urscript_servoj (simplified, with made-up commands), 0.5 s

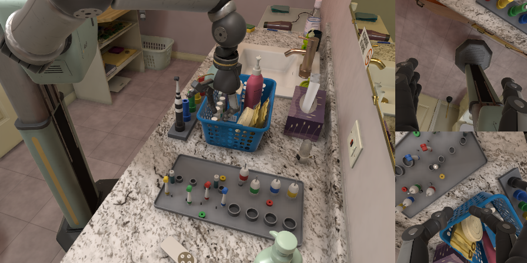R joints 134 41 -134 100 -71 32 14, 533 -295 216, -3 5 -100, -61 79 6, 24, tips 0 -21 145, 23 102 129, 0 20 146, -23 102 130. L joints 159 49 -107 140 -80 56 -91, 301 206 345, 0 0 -100, 0 -100 0, 126, tips 0 76 145, 23 -74 147, 0 -74 147, -23 -74 147. Torso joints 762. Base. Camera 432 -914 670, 5 76 -64, 100 -6 0
right: servoj([2.3473, 0.7112, -2.3466, 1.7445, -1.2455, 0.5668, 0.2451])
right: rq_move(207)
right: set_thumb([0.000, -0.021, 0.145])
right: set_index([0.023, 0.102, 0.129])
right: set_middle([0.000, 0.020, 0.146])
right: set_ring([-0.023, 0.102, 0.130])
left: servoj([2.7726, 0.8623, -1.8735, 2.4464, -1.3882, 0.9705, -1.5860])
left: rq_move(0)
left: set_thumb([0.000, 0.076, 0.145])
left: set_index([0.023, -0.074, 0.147])
left: set_middle([0.000, -0.074, 0.147])
left: set_ring([-0.023, -0.074, 0.147])
set_torso([0.762])
set_base([0.000, 0.000, 0.0000])

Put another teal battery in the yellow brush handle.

right: servoj([2.2718, 0.8980, -2.4162, 1.7065, -1.2513, 0.4277, 0.0316])
right: set_thumb([0.000, -0.022, 0.145])
right: set_middle([0.000, 0.020, 0.147])
left: servoj([2.7708, 0.8606, -1.8751, 2.4449, -1.3885, 0.9682, -1.5875])
set_base([0.000, 0.000, -0.0001])
